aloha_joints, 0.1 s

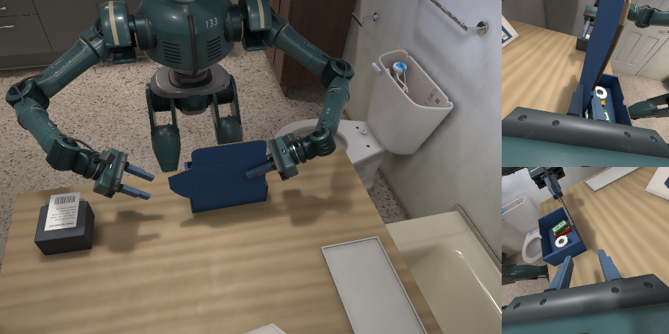R joints 63 56 -59 89 -61 64 -52, 528 -185 145, 16 80 -58, 96 -25 -8, 46. L joints 70 43 -73 78 -41 61 -76, 534 86 147, -3 -92 -39, -100 3 1, 10. Torso joints 353. Base. Camera 1167 -98 924, -63 19 -75, 24 97 4
[1.219, 0.747, -1.266, 1.364, -0.719, 1.073, -1.329, 0.09, 1.098, 0.970, -1.026, 1.554, -1.067, 1.124, -0.908, 0.42, 0.353, 0.000, 0.000, 0.000]

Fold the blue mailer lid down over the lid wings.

[1.219, 0.746, -1.266, 1.363, -0.719, 1.073, -1.330, 0.07, 1.083, 0.794, -0.940, 1.209, -0.913, 1.310, -1.277, 0.42, 0.354, 0.000, 0.000, 0.000]
